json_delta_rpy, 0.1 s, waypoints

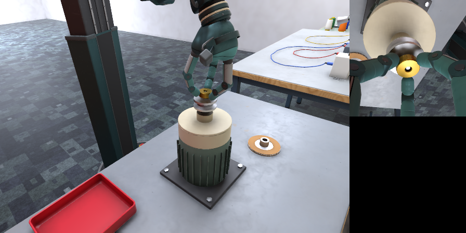R 473 -377 999, -16 10 -98, -85 50 19, 29, tips 0 -22 153, 19 11 153, -21 12 152. Base. Camera 568 -851 1224, -30 80 -53, 94 32 -5

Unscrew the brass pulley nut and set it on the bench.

{"arm": {"position": {"x": -1.0, "y": 0.6, "z": -0.7}, "rotation": {"roll": 0.3, "pitch": 0.3, "yaw": 3.4}, "grip": 0.09, "thumb": {"thumb_x": 0.0, "thumb_y": -1.1, "thumb_z": -1.9}, "index": {"index_x": -2.7, "index_y": -1.2, "index_z": -2.8}, "middle": {"middle_x": 5.3, "middle_y": -2.7, "middle_z": -1.7}}}
